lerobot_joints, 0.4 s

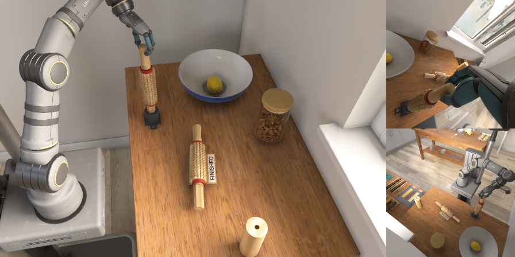R joints -69 27 -16 53 -30 110 98, 360 309 319, 0 0 -100, 61 -79 0, 21, tips 12 23 104, 20 56 105, 5 57 105. Torso joints 573. Base. Camera 352 -532 924, 12 64 -76, 98 -18 1
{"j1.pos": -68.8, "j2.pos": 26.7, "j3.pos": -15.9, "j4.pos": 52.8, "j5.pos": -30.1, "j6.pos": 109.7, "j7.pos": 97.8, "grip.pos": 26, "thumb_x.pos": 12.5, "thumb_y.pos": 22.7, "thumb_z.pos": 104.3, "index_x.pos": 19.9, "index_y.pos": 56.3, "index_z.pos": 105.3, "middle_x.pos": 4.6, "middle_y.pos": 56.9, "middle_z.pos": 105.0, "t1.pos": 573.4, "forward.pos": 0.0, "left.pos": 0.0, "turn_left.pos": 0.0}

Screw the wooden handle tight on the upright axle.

{"j1.pos": -69.1, "j2.pos": 9.8, "j3.pos": -11.8, "j4.pos": 75.3, "j5.pos": -33.8, "j6.pos": 86.1, "j7.pos": 76.3, "grip.pos": 30, "thumb_x.pos": 12.6, "thumb_y.pos": 20.5, "thumb_z.pos": 104.5, "index_x.pos": 20.1, "index_y.pos": 58.5, "index_z.pos": 105.2, "middle_x.pos": 4.6, "middle_y.pos": 59.0, "middle_z.pos": 105.2, "t1.pos": 573.4, "forward.pos": 0.0, "left.pos": 0.1, "turn_left.pos": 0.0}
